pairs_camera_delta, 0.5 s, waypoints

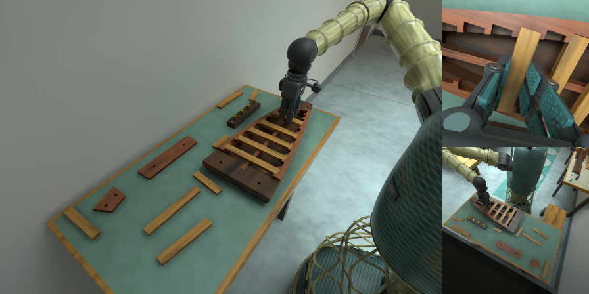R 250 -120 896, 0 75 67, -61 53 -59, 23. Base. Camera 587, 0 -74 -67

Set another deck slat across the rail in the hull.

position x=+0 y=+8 z=+8 grip=-22 | base forward=+0 left=+0 turn_left=+0.0
